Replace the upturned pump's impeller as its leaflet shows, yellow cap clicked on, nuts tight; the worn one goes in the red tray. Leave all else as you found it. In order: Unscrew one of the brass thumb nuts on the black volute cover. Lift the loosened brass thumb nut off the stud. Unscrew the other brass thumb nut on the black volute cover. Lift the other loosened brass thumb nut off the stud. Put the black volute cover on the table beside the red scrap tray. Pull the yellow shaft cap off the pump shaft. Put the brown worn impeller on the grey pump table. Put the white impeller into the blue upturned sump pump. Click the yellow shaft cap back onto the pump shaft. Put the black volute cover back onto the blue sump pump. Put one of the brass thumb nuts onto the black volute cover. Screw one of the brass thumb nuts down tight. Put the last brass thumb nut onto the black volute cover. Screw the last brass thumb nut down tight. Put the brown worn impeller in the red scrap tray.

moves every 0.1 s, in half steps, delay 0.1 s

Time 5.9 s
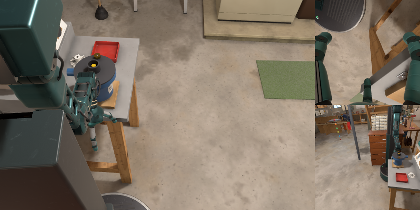C554 R437763412500600500493500600148t500416653i573542653m427542653e438679369

hold
B500500498
B500500492
B499500484
B499500475
B499500467
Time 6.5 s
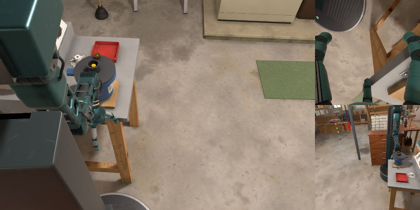C554 R439763411500600500496500600148t500416653i573542653m427542653e439679369

B498500460
R502500500 B498500453
B498500447
B498500440
B497500434
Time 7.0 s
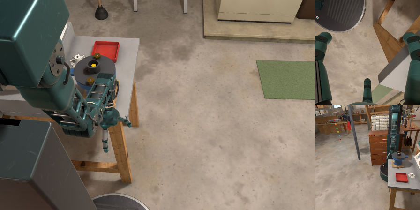C554 R453763410500600500512500599148t500416653i573542653m427542653e445679368

B497500429
B497500426
B497500422
B497500419
B496500417
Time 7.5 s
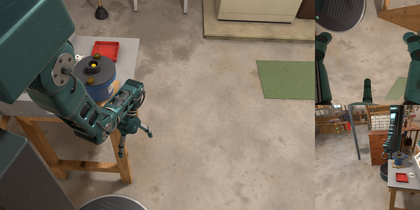C554 R474763401500600500539500592148t500416653i573542653m427542653e455679363

B496500415
R500500498 B496500415
B497500415
B497500416
B497500417
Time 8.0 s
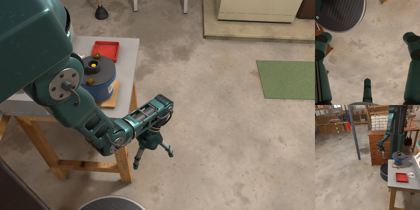C554 R495763385500600500565500576148t500416653i573542653m427542653e464679355

B496500420
B497500424
B497500428
B497500434
B497500439
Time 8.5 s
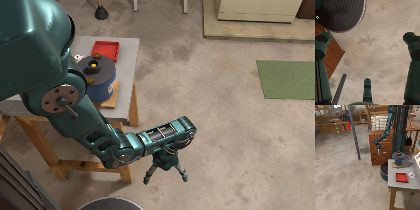C554 R508763366500600500584500554148t500416653i573542653m427542653e471679346

B498500445
R500500502 B498500451
B498500459
B498500466
B499500474
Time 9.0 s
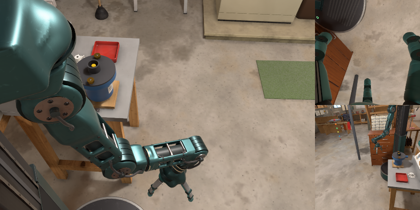C554 R514763352500600500593500538148t500416653i573542653m427542653e474679338

B499500482
R500500502 B500500490
B502500497
B508500501
B517500503
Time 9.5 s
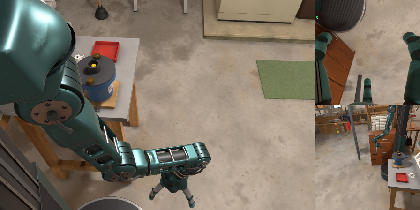C554 R515763349500600500594500533148t500416653i573542653m427542653e474679336

B527500504
B536500504
B545500505
B553500506
B559501506
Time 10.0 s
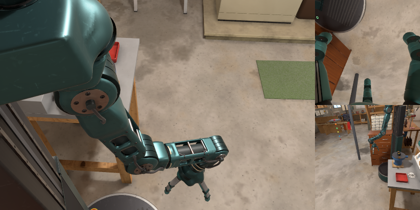C554 R532763355500600500594500534148t500416653i573542653m427542653e489679341

B564501506
B567500505
B570500504
B570501506
B570501506
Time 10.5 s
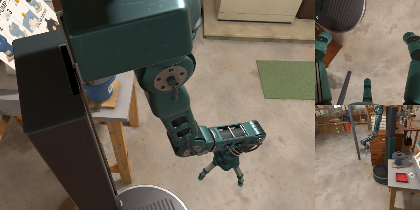C554 R565763370500600500593500536148t500416653i573542653m427542653e521679354

B567500504
B564500503
B559500505
B553500505
B546500504
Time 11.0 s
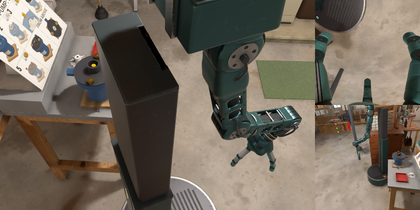C554 R596764384500600500592500538148t500416653i573542653m427542653e553679368

B538500504
B529500503
B519500502
B509500500
B503500501
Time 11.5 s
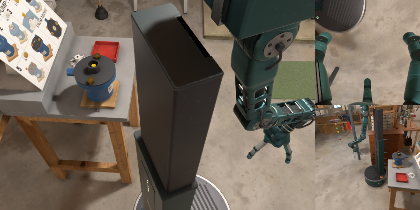C554 R611764391500600500592500539148t500416653i573542653m427542653e570679376

B502500506
B505500514
B507500521
B509500528
B511501534
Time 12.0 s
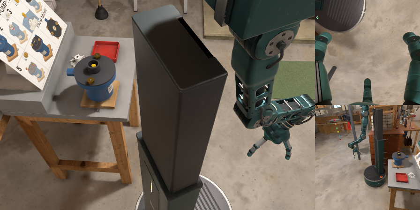C554 R611763395500600500590500543148t500416653i573542653m427542653e572679378

B514501541
B516501547
B517501552
R500500502 B519501557
B521501562
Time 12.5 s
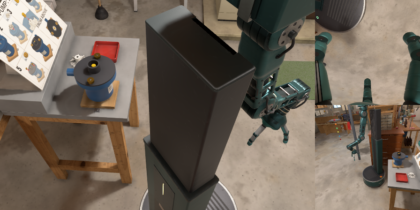C554 R611763411500600500582500558148t500416653i573542653m427542653e575679387

B523502567
R500500502 B524502572
B525502574
B526502576
B527502580
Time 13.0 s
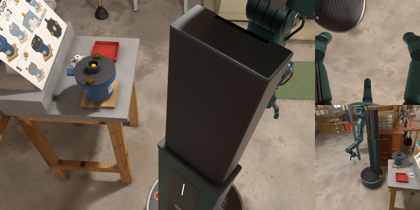C554 R606763436500600500564500577148t500416653i573542653m427542653e578679403

B527502582
B528503584
B529503586
B529503585
B529503584
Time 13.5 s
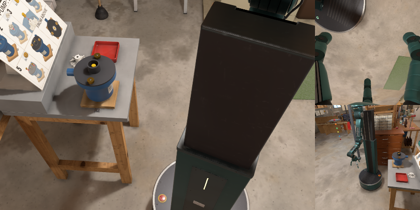C554 R592763463500600500537500593148t500416653i573542653m427542653e575679422

B528503584
B528503583
B528503581
B527503579
B526502576
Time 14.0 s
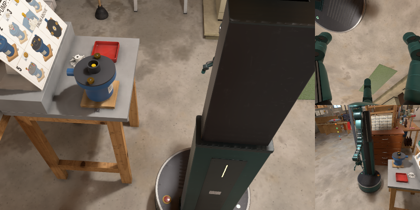C554 R570763484500600500506500600148t500416653i573542653m427542653e567679440

B525502573
B524502571
B522502568
B520502562
B519502558
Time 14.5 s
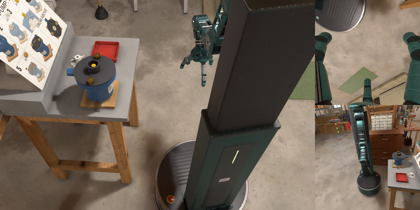C554 R547763496500600500479500598148t500416653i573542653m427542653e556679453

B517502553
B515502547
B514502541
B512502534
R502500500 B509501528
